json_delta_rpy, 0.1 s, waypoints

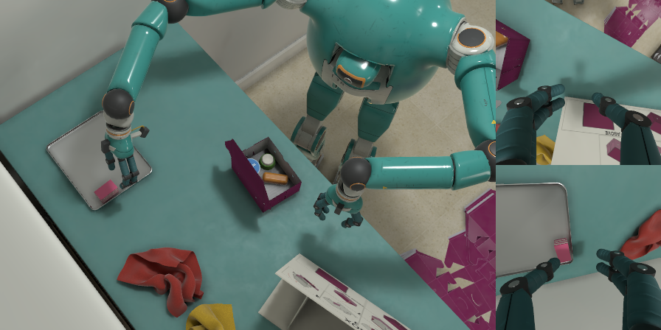R 648 -458 113, 36 6 -93, 41 89 21, 54, tips 0 -36 146, 12 35 147, -12 35 147. L 527 95 134, 9 -1 -100, 7 100 0, 40, tips 0 29 145, 12 -28 147, -12 -28 146. Base. Camera 1135 68 1624, -39 -14 -91, -42 91 4

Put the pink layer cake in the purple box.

{"right": {"position": {"x": 25.7, "y": -36.9, "z": -28.7}, "rotation": {"roll": 1.0, "pitch": -2.7, "yaw": 5.0}, "thumb": {"thumb_x": 0.0, "thumb_y": 0.3, "thumb_z": 0.1}, "index": {"index_x": 0.0, "index_y": -0.1, "index_z": 0.0}, "middle": {"middle_x": 0.0, "middle_y": -0.2, "middle_z": 0.0}}, "left": {"position": {"x": 0.5, "y": 0.2, "z": -0.6}, "thumb": {"thumb_x": 0.0, "thumb_y": -0.3, "thumb_z": 0.4}, "index": {"index_x": 0.0, "index_y": -0.2, "index_z": 0.0}, "middle": {"middle_x": 0.0, "middle_y": 0.2, "middle_z": 0.1}}, "base": {"forward": 0.3, "left": -0.2, "turn_left": 0.0}}
